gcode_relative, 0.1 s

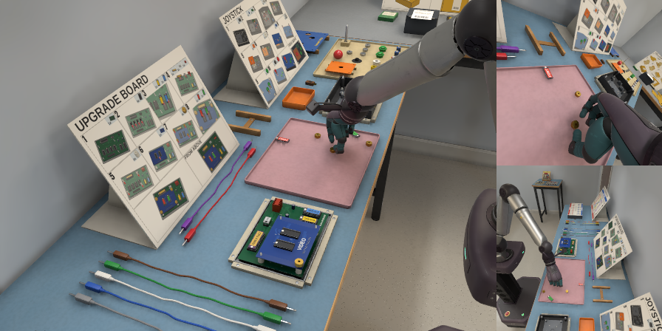R 487 -178 19, -1 0 -100, 50 -87 -1, 13, tips 17 27 106, 17 67 108, 6 44 74, -10 40 66, -21 39 60. Base. Camera 276 859 693, 33 -75 -57, -92 -39 -3

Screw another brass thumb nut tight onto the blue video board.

G91 G1 X0.0 Y0.2 Z-2.3 A0.0 B0.0 C0.0 S13.1
